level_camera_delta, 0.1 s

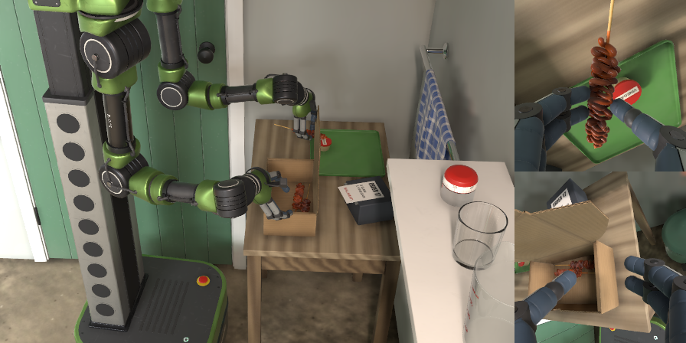R 73 1170 1381, 59 72 37, -4 48 -88, 50, tips 0 -34 146, 12 33 147, -12 33 147. L 168 1263 1831, 21 97 9, 53 -19 82, 21, tips 0 19 145, 12 -18 146, -12 -19 146. Base. Camera 1357, 0 61 79, 100 0 0

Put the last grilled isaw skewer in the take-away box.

R500500500t500500500i500500500m500500500 L470492474508523496485t500496499i500503499m500503499 B500500500
